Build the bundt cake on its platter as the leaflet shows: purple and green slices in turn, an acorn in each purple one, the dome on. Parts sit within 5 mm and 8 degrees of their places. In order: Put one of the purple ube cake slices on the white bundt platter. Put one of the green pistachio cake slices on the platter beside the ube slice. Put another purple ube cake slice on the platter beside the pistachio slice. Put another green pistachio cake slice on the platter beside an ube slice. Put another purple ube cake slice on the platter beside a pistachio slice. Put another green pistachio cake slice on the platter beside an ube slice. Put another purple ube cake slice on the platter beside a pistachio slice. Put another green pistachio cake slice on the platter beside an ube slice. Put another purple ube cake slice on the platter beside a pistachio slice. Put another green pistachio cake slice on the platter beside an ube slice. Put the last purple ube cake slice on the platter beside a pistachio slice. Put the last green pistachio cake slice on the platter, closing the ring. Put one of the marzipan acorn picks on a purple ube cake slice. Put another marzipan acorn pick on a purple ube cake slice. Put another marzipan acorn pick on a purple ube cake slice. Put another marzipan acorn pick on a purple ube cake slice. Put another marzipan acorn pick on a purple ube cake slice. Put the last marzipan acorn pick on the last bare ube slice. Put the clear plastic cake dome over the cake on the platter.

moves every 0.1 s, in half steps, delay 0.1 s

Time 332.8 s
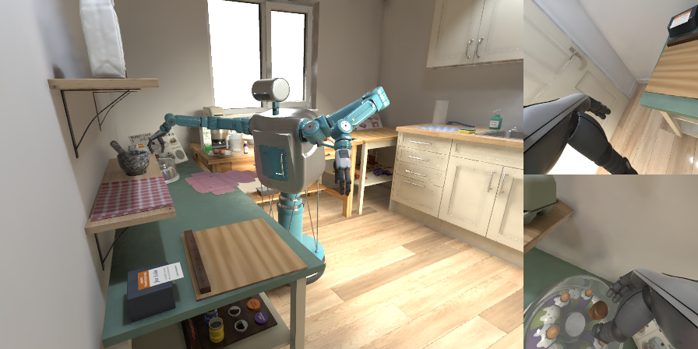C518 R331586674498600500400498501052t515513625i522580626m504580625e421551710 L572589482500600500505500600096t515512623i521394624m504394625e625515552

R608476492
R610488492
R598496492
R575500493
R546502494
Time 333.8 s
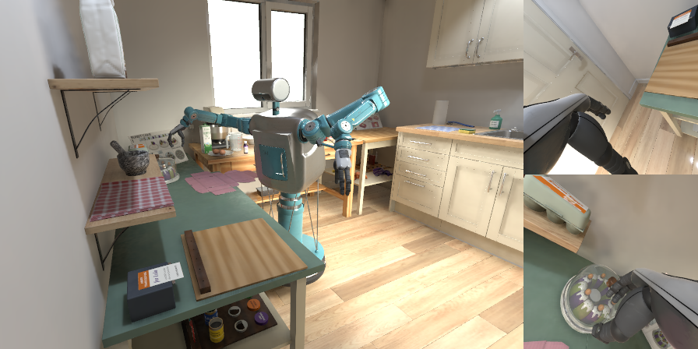C518 R362581672500600500400500501052t515513625i522580626m504580625e436550724 L572589482500600500505500600096t515512623i521394624m504394625e625515552

hold
hold
hold
hold
hold
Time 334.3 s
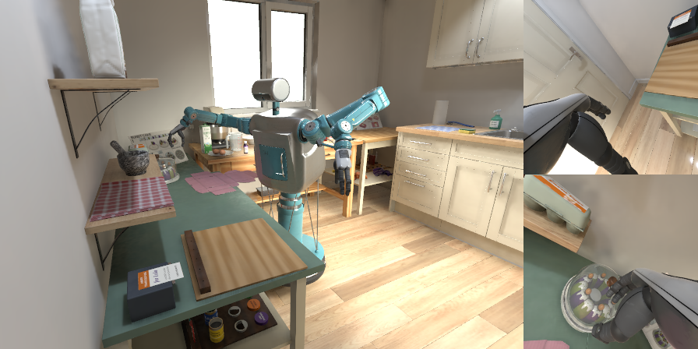C518 R362581672500600500400500501052t515513625i522580626m504580625e436550724 L572589482500600500505500600096t515512623i521394624m504394625e625515552

hold
hold
hold
hold
hold
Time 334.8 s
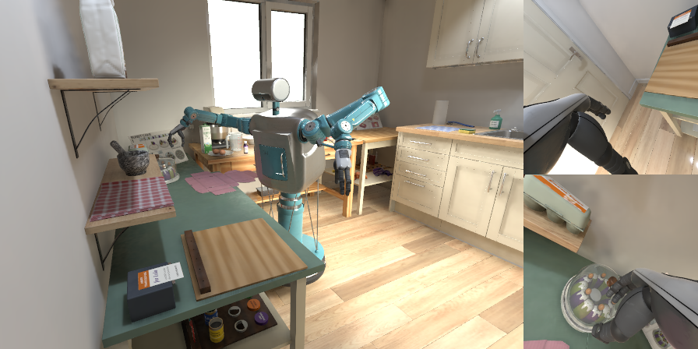C518 R362581672500600500400500501052t515513625i522580626m504580625e436550724 L572589482500600500505500600096t515512623i521394624m504394625e625515552

done
